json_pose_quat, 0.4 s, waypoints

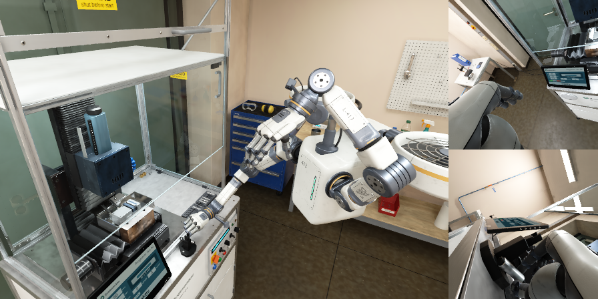R 556 -181 14, 80 23 -56, 29 67 69, 3, tips 15 34 125, 15 60 126, 6 44 74, -10 40 66, -21 39 60. L 370 185 601, 0 0 -100, -100 0 0, 96, tips 15 12 123, 21 -106 124, 4 -106 125, -13 -107 122, -28 -104 102. Camera 662 740 938, -26 -85 -45, -96 28 2
{"right": {"position": [0.556, -0.181, 0.014], "rotation": [0.380, 0.302, 0.830, 0.274], "gripper": 0.003, "thumb": [0.015, 0.034, 0.125], "index": [0.015, 0.060, 0.126], "middle": [0.006, 0.044, 0.074], "ring": [-0.010, 0.040, 0.066], "little": [-0.021, 0.039, 0.060]}, "left": {"position": [0.370, 0.185, 0.601], "rotation": [0.001, 0.707, -0.707, 0.001], "gripper": 0.096, "thumb": [0.015, 0.012, 0.123], "index": [0.021, -0.106, 0.124], "middle": [0.004, -0.106, 0.125], "ring": [-0.013, -0.107, 0.122], "little": [-0.028, -0.104, 0.102]}}

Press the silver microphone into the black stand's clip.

{"right": {"position": [0.555, -0.181, 0.025], "rotation": [0.360, 0.317, 0.831, 0.281], "gripper": 0.000, "thumb": [0.018, 0.057, 0.115], "index": [0.020, 0.035, 0.115], "middle": [0.006, 0.044, 0.072], "ring": [-0.010, 0.041, 0.064], "little": [-0.021, 0.039, 0.058]}, "left": {"position": [0.370, 0.185, 0.602]}}
